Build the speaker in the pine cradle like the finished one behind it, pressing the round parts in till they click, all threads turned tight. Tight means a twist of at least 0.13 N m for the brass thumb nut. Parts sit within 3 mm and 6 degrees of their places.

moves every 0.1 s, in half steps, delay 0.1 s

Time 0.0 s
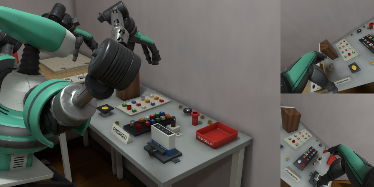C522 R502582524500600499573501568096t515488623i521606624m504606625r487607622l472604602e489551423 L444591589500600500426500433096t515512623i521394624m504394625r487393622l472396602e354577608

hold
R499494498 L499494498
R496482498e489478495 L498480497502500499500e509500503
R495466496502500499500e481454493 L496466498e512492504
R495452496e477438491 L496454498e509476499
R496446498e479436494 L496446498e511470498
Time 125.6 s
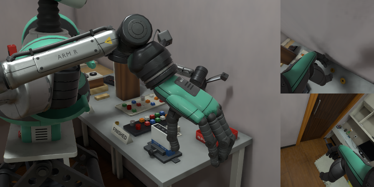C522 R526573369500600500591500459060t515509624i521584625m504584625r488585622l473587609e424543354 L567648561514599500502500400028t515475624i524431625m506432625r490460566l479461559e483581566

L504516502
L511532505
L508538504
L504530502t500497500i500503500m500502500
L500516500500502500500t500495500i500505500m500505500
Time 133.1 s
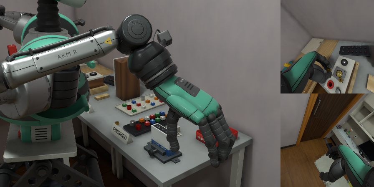C522 R526573369500600500591500459060t515509624i521584625m504584625r488585622l473587609e424543354 L419608650512599500496500400008t515466624i524444626m506442625r490457556l478458551e363541557

L492582506501500502500
L502568499
L502550499
L500528500
hold
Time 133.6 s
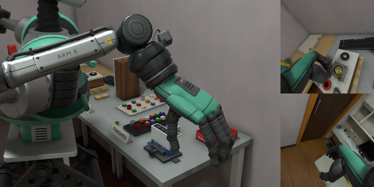C522 R526573369500600500591500459060t515509624i521584625m504584625r488585622l473587609e424543354 L417626652511599500495501400008t515466624i524444626m506442625r490457556l478458551e364545562

hold
hold
L499504498
L496510498501500502500
L496508498
hold
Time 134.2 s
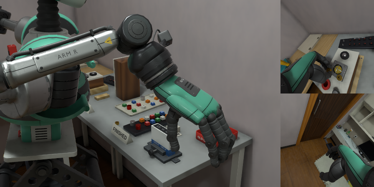C522 R526573369500600500591500459060t515509624i521584625m504584625r488585622l473587609e424543354 L416628652511599500496501400008t515466624i524444626m506442625r490457556l478458551e365546562

hold
hold
L500506500
L498510501
L499508503
hold
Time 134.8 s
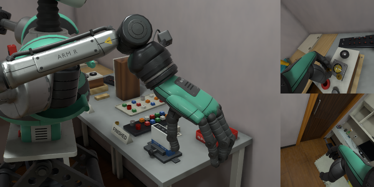C522 R526573369500600500591500459060t515509624i521584625m504584625r488585622l473587609e424543354 L416629652510599501495501400008t515466624i524444626m506442625r490457556l478458551e365546562

hold
Lt500490498i499505498m500505498
Lt500497499i500502499m500502499
Lt500501500i500499500m500499500
L500498500i500498500
L500486500t500501500i500498500m500498500
L500474500t500502500i500497500m500497500
L500468500t500506500i500493500m500494500r500501501l500501501
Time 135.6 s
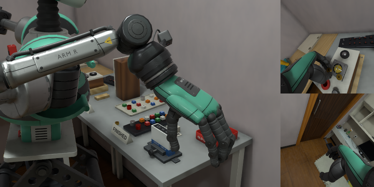C522 R526573369500600500591500459060t515509624i521584625m504584625r488585622l473587609e424543354 L416629652510599501496501400012t515469624i524442625m506440625r490457556l478458551e365546562

L499472498t500505500i500492500m500494500r500501502
L501484497t500503500r500502506l500501504
Lr500501504l501503505
Lr500501507l501502506
Lr500501505l501501504
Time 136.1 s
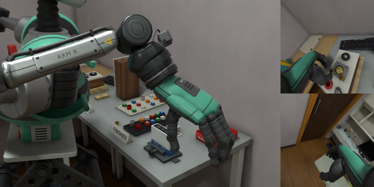C522 R526573369500600500591500459060t515509624i521584625m504584625r488585622l473587609e424543354 L416623651510599501496501400025t515473624i524434625m506434625r490459560l478460554e364543561

L498496501t500502500i500497500m500497500r500501504l500499503
L500470500l500500502
L500440500r500500501e494486484
L502412499e494478477
L507398496e496476476
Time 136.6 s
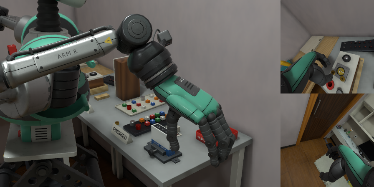C522 R526573369500600500591500459060t515509624i521584625m504584625r488585622l473587609e424543354 L416617652510599501496501400029t515475624i524431625m506431625r490460566l478461559e364542559

L523398484e498474479
L543408471
L566436458
L583466447e506496508
L593488441e504516521
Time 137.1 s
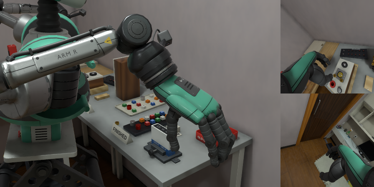C522 R526573369500600500591500459060t515509624i521584625m504584625r488585622l473587609e424543354 L424593646511599501496501400030t515475624i524431625m506431625r490460566l478461559e364535554

L594496439e512512528
L593500441e521498534
L593500441498502501500e529494543
L594500439e536496550
L594500439e543500558
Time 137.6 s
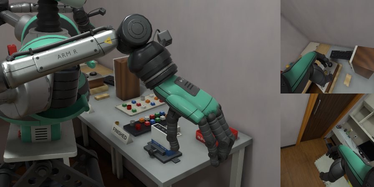C522 R526573369500600500591500459060t515509624i521584625m504584625r488585622l473587609e424543354 L449591630510599501496501400030t515475624i524431625m506431625r490460566l478461559e368535562

L594500439500500500500e549506563
L594500439e560512568
L594502439e569522571
L594500439e582532573
L594498442e594546572
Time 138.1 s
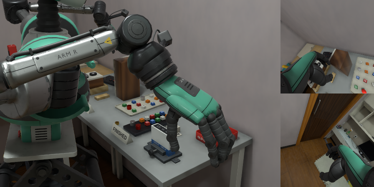C522 R526573369500600500591500459060t515509624i521584625m504584625r488585622l473587609e424543354 L475592613510599500495501400030t515475624i524431625m506431625r490460566l478461559e382538580

L594498442
L594500439500502500500
L594500439
L596500438
L594502439e640576508
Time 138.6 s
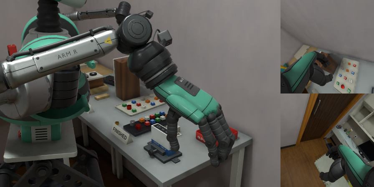C522 R526573369500600500591500459060t515509624i521584625m504584625r488585622l473587609e424543354 L500591597510599500495500400030t515475624i524431625m506431625r490460566l478461559e412556596

L584502446e613528497
L574500453e591488492
L570500453e582476489
L578500448499500498500e590476480
L589498443e600478469
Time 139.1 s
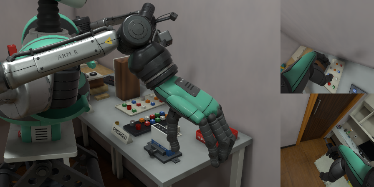C522 R526573369500600500591500459060t515509624i521584625m504584625r488585622l473587609e424543354 L522592583510600500495501400030t515475624i524431625m506431625r490460566l478461559e442563596

L594500439e599484461
L596500438e594476454
L593500438e590464447
L593502438e583454440
L594500439e578448429
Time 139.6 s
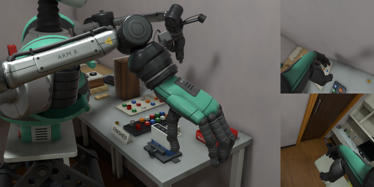C522 R526573369500600500591500459060t515509624i521584625m504584625r488585622l473587609e424544354 L547592567510600500495501400030t515475624i524431625m506431625r490460566l478461559e468556585

L594506442e573464422
L586528445e569498423
L573558451e557524431
L553584467e537538451
L529602483e520546472
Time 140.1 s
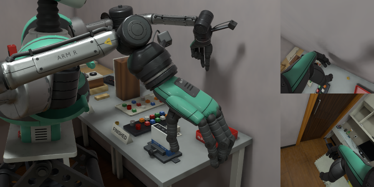C522 R526573369500600500591500459060t515509624i521584625m504584625r488585622l473587609e424543354 L570597551510600501495501400030t515475624i524431625m506431625r490460566l478461559e487551565

L509614496e509554489
L500614500497500499500e501554494
L498614501e502552492
L500610500e499556488
L498600501
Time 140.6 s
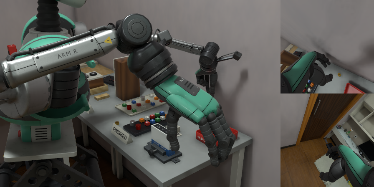C522 R526572369500600500591500459060t515509624i521584625m504584625r488585622l473587609e424543354 L574626549510600499495500400030t515475624i524431625m506431625r490460566l478461559e490563560

L500582500
L500564500
L498546501
L497522499
hold
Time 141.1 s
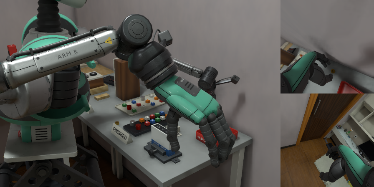C522 R526573369500600500591500459060t515509624i521584625m504584625r488585622l473587609e424543354 L574647549510600499495500400030t515475624i524431625m506431625r490460566l478461559e491575556

hold
L504518502
L507534503
L504538502
L503530501t500497500i500503500m500502500
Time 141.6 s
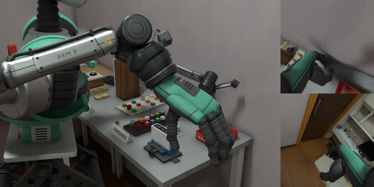C522 R526573369500600500591500459060t515509624i521584625m504584625r488585622l473587609e424543354 L574651549510600499495500400030t515475624i524431625m506431625r490460566l478461559e491577554

L500518500t500495500i500505500m500504500
L500504500500502500500i500505500
Lt500496500i500505500m500504500
Lt500496500i500505500m500504500
Li500505500m500504500
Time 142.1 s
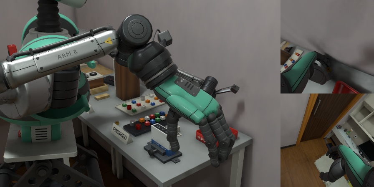C522 R526573369500600500591500459060t515509624i521584625m504584625r488585622l473587609e424543354 L574655550510600499494500400020t515471624i524436625m506435625r490460566l478461559e491579552

Lt500496500i499506500m501504500
Lt500496500i499506500m501504500
Lt500496500i500506500m500504500
Lt500497499i500502499m500501499
Lt501491497i499503498m499503498r500500498l501499499
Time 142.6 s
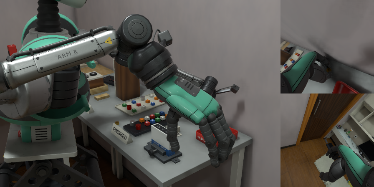C522 R526573369500600500591500459060t515509624i521584625m504584625r488585622l473587609e424543354 L574655550510600499494500400011t515468625i524443626m507440625r490460566l478461559e491579552

Lt502486495i498505497m500505497r500500497l501499497
Lt502486495
L499490498i499507498m500507498r500500497l501500497
L496478498r500500497l500500498
L493466497m499507497l500500498
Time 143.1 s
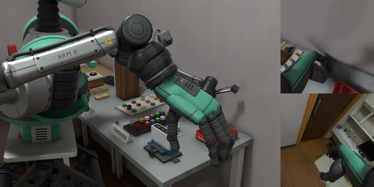C522 R526573369500600500591500459060t515509624i521584625m504584625r488585622l473587609e424543354 L574655549510600499494500400009t515465624i524443625m507439625r490460563l479460556e491579552

L489458495r500500497l500500498e498474523
L489458491e497472521
L490464492i498507497r500499497l500499498
L495480496
L497492499t501492498i499505498m500504498r500499498l500499498
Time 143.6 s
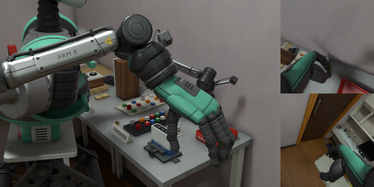C522 R526573369500600500591500459060t515509624i521584625m504584625r488585622l473587609e424543354 L572645548510599499494500400009t515465624i524443625m506440625r490460559l479460553e490573557

hold
Lr499499499l500499499
Lr499499499l500499499
Le496516498
L502500499e492532498
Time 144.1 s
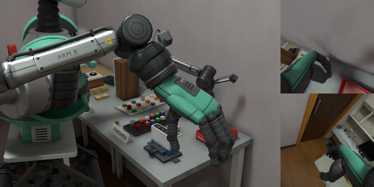C522 R526573369500600500591500459060t515509624i521584625m504584625r488585622l473587609e424543354 L572644548510599499494500400009t515466624i524444625m506440625r490458557l478459551e490573558

Le489540498
L500500500502500499500e489540498
L501496502e489538495
Le489538491
hold
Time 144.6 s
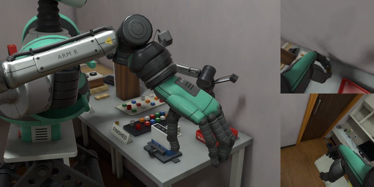C522 R526573369500600500591500459060t515509624i521584625m504584625r488585622l473587609e424543354 L572644548510600499494500400009t515466624i524444625m506440625r490458556l478458551e488582557

Lt502490497r500499499
hold
hold
L500470500
L500436500
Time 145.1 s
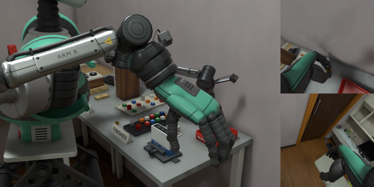C522 R526573369500600500591500459060t515509624i521584625m504584625r488585622l473587609e424543354 L572644548510599499494500400009t515466624i524444625m506440625r490457556l478458551e487585556

L500408500i498505498
L497396499t501489497
L495388503i498506498m500505498
L488390508t501487496m500506498
L468402521500502500500i499507498
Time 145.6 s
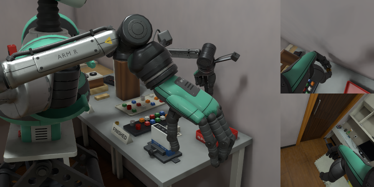C522 R526573369500600500591500459060t515509624i521584625m504584625r488585622l473587609e424543354 L572621548510599499494500400009t515466624i523443625m506440625r490457556l478458551e488577560

L445420539t502487496e466472561
L424450556e445468580
L412478563501502502500e429462588
L406494565e417468584
L405502566e409486573
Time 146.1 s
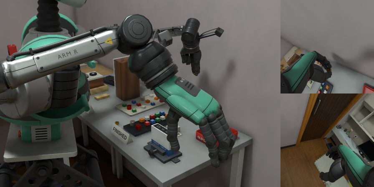C522 R526573369500600500591500459060t515509624i521584625m504584625r488585622l473587609e424543354 L557603559511599500493501400009t515465624i524444625m506440625r490457556l478458551e476568577

L406502565e405490563
L406504565
L406504565499500503500
L407500567
L407500567499502503500
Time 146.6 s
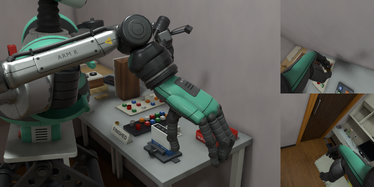C522 R526573369500600500591500459060t515509624i521584625m504584625r488585622l473587609e424543354 L532603576511599500492501400009t515465624i524444625m506440625r490457556l478458551e450565594

L406500565
L408500564
L408500564
L408500564
L408500564
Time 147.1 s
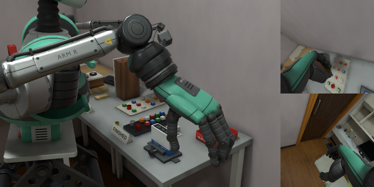C522 R526573369500600500591500459060t515509624i521584625m504584625r488585622l473587609e424543354 L507603594510599500491501400009t515465624i524444625m506440625r490457556l478458551e418559597

L408500564
L409500566501502502500e391472455
L409500566
L409498566
L408500564
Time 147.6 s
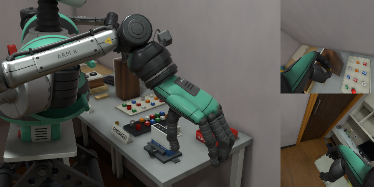C522 R526573369500600500591500459060t515509624i521584625m504584625r488585622l473587609e424543354 L483603612510600500490501400009t515465624i524444625m506440625r490457556l478458551e389551587

L411500564500500500500
L411500564
L409500566
L409498566500502500500e459498450
L409500566e466504456
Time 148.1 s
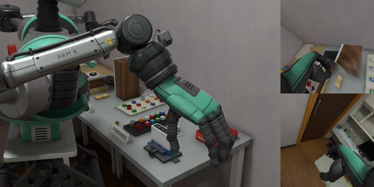C522 R526573369500600500591500459060t515509624i521584625m504584625r488585622l473587609e424543354 L458603630509600500490501401009t515465624i524444625m506440625r490457556l478458551e371546571

L409500566e473504463
L412506563
L430536549
L450568536
L475584519
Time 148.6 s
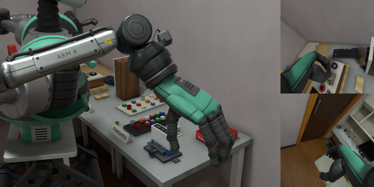C522 R526573369500600500591500459060t515509624i521584625m504584625r488585622l473587609e424543354 L435606646509600500489501401009t515465624i524444625m506440625r490457556l478458551e365547563

L494582506500502500500
L503568501e502522511
L502550499e504520509
L501526497
L499508498
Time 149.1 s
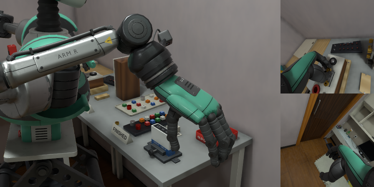C522 R526573369500600500591500459060t515509624i521584625m504584625r488585622l473587609e424543354 L432625649509600500488501401009t515465624i524444625m506440625r490457556l478458551e366551566

hold
hold
L500506500
L499512503503500501500
L499510503
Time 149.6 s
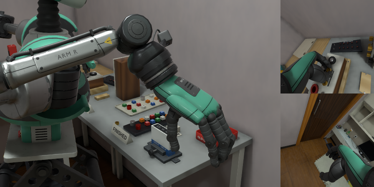C522 R526573369500600500591500459060t515509624i521584625m504584625r488585622l473587609e424543354 L431627648509600500488501401009t515465624i524444625m506440625r490457556l478458551e366552566

hold
Lt503487496i498507497m500507497
hold
hold
L501504497
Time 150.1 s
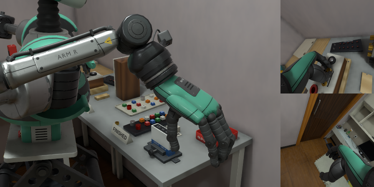C522 R526573369500600500591500459060t515509624i521584625m504584625r488585622l473587609e424543354 L431628649509600501488502401009t515466624i524443625m506440625r490457556l478458551e366552566

L501510497
hold
hold
L500500500
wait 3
Lt500487496
L499502498
hold
hold
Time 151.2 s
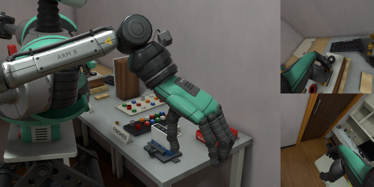C522 R526573369500600500591500459060t515509624i521584625m504584625r488585622l473587609e424543354 L431630648509600501488502401010t516466624i524443625m507439625r490457556l478458551e366552566

Lt500491497i499505498m500505498
Lt500497499i500502499m500502499
Lt500501500i500499500m500499500
L500498500t500501500i500499500m500499500
L500486500t500502500i500498500m500498500
L500474500t500503500i500498500m500498500
L500468500t500506500i500493500m500495500r500501501l500501501
L502472499t500505500i500493500m500496500r500501502
L502484499r500500505l501502505
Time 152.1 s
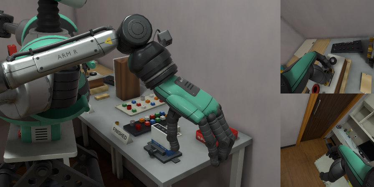C522 R526573369500600500591500459060t515509624i521584625m504584625r488585622l473587609e424543354 L431625648509600501488502401020t515471624i524437625m507435625r490458556l478459551e366551565

Lr500501504l501501504
Lr500501507l501501506
hold
Lr500501505l500501504
Lr500500502l500500502
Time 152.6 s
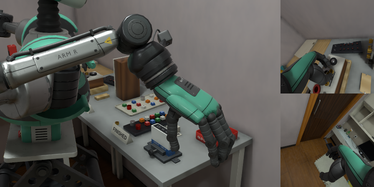C522 R526573369500600500591500459060t515509624i521584625m504584625r488585622l473587609e424543354 L431623648509600501488502401024t515473624i524434625m507433625r490459564l479461558e366550565

L503500498 B500501500
L505500497 B499502501
L508500497 B498503502
L509500496 B498503502
L510500493 B498504502
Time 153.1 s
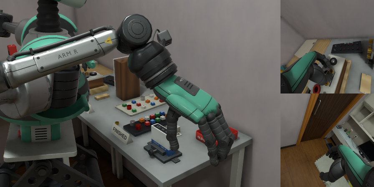C522 R525573370500600500591500459060t515509624i521584625m504584625r488585622l473587609e424543354 L431623648509600501488502401024t515473624i524434625m507433625r490459566l478461560e365550565

L513498491 B498505502
L518498491500502500500 B497506502
L518500491 B497506503
L517500489 B496507503
L520500487500502500500 B496508504
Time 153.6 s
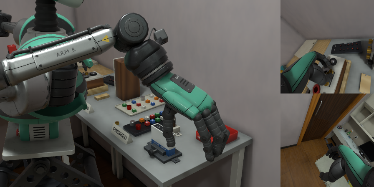C522 R524573374500600500592500460060t515509624i521584625m504584625r488585622l473587609e423543356 L432623648509600501488502401024t515473624i524434625m507433625r490459566l478461560e363550568

L522500486 B496509504
L524500486 B496509504
L528500484500502500500e506510508 B495510504
L528500484 B494510505
L527500482499502498500 B494511505
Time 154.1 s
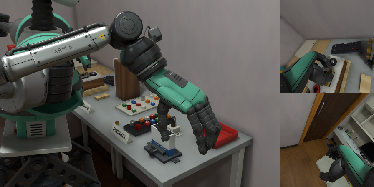C522 R522573379500600500592500461060t515509624i521584625m504584625r488585622l473587609e421543360 L432623648508600501488502401024t515473624i524434625m507433625r490459566l478461560e359551572

L528498481 B494511505
L533498481500502500500 B494512505
L534500479 B494512506
L534500479500504500500 B494513506
L536500478 B493514506
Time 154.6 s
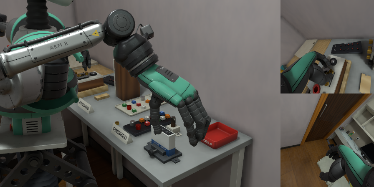C522 R519573386500600500593500463060t515509624i521584625m504584625r488585622l473587609e419543365 L432623648509600501489502401024t515473624i524434625m507433625r490459566l478461560e354552579

L538500477498504501500 B493514506
L536500478 B493514507
L537500476500502500500 B493514507
L538500474500502500500 B492515507
L541500475500504500500e512512518 B492515507
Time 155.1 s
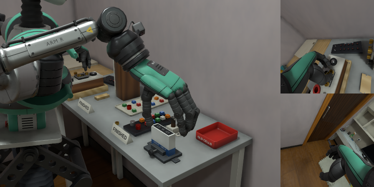C522 R515573394500600500594500465060t515509624i521584625m504584625r488585622l473587609e415543371 L432623648509600501488502401024t515473624i524434625m507433625r490459566l478461560e349553588

L539500476 B492515507
L539500476500502500500 B492515507
L543500474500504500500 B492516507
L543498474 B492516507
L541498475500502500500 B492516507
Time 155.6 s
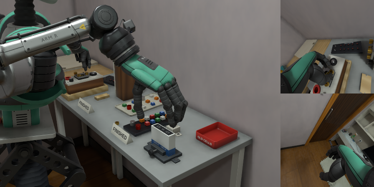C522 R511573403500600500595500468060t515509624i521584625m504584625r488585622l473587609e412543377 L432623648509600501488502401024t515473624i524434625m507433625r490459566l478461560e344555598

L541500475500504500500 B492516507
L542500472 B492516507
L542500472500504500500 B492515507
L541500475 B492515508
L541498475500502500500 B492516508
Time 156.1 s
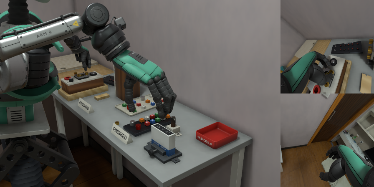C522 R506573412500600500595500470060t515509624i521584625m504584625r488585622l473587609e407543384 L432623648509600501488502401024t515473624i524434625m507433625r490459566l478461560e341556609

L541498475500504500500 B493516507
L539500476 B493515506
L539500476500502500500 B492515507
L540498473500502500500 B492515507
L537498476500504500500 B493514507
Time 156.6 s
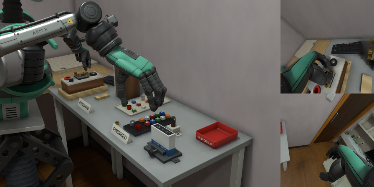C522 R501573421500600500596500473060t515509624i521584625m504584625r488585622l473587609e404543390 L432623649509600501488502401024t515473624i524434625m507433625r490459566l478461560e340557621

L536500478 B493514506
L536500478500502500500 B493514506
L536500478500502500500 B493514506
L534500479500502500500 B493513506
L532500479500502500500 B494512506
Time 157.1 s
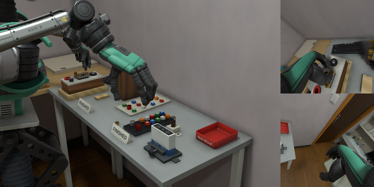C522 R497573429500600500597500475060t515509624i521584625m504584625r488585622l473587609e400543395 L432623649509600501488502401024t515473624i524434625m507433625r490459566l478461560e340559630

L530498480500502500500 B494511506
L531498482500504500500 B494511505
L531500482 B494511505
L527500482 B495511505
L523500484500502500500 B495510504
